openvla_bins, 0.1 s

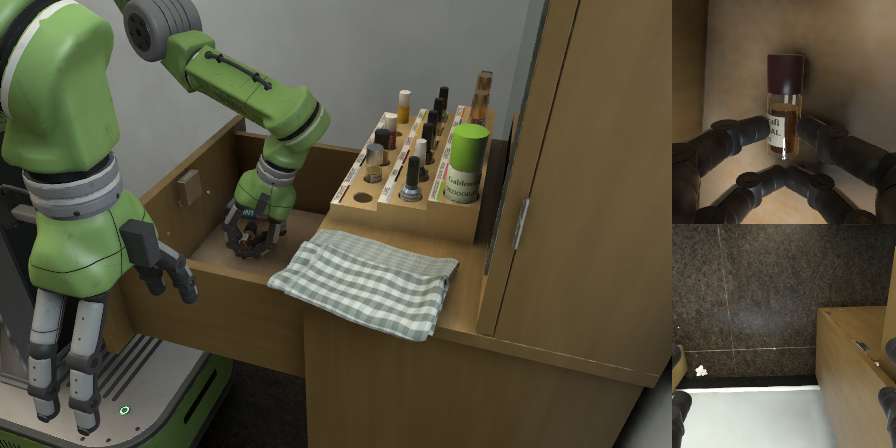R -184 103 465, -1 82 58, 31 -55 78, 126, tips 19 -74 146, 18 74 147, -18 74 146, -18 -74 147. L -153 34 896, -39 73 57, 91 38 14, 15, tips 18 15 146, 18 -16 146, -18 -4 146, -18 6 146. Base. Camera 564, 1 -82 -57

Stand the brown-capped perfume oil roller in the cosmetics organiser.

128 128 128 128 128 128 255 128 128 128 128 128 128 128 128 128 128 128 128 128 129 128 128 128 128 0 128 128 128 128 128 128 128 128 128 128 128 128 128 128 128
